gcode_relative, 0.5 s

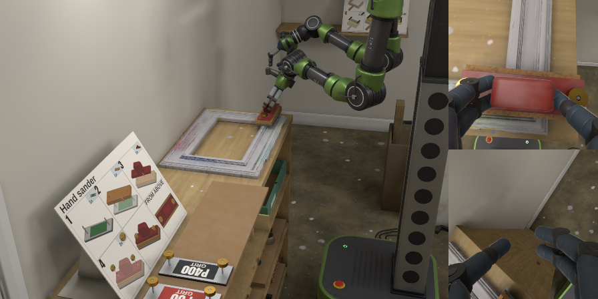R 524 -343 1025, 49 -13 -86, -73 -61 -32, 28, tips 0 -24 145, 12 22 146, -12 22 147. L 493 -81 949, 49 3 -87, -2 -100 -4, 58, tips 0 37 145, 12 -39 146, -12 -37 146. Base. Camera 64 1941 1781, 27 -85 -45, -96 -28 -3

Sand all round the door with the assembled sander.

T1 G91 G1 X0.3 Y-0.4 Z-0.2 A0.0 B0.0 C0.0 S28.6
T2 G91 G1 X121.2 Y-3.0 Z0.2 A0.0 B0.0 C0.0 S43.2
T2 M100 (thumb) 0.0 1.2 0.6
T2 M100 (middle) 0.0 1.0 -1.1
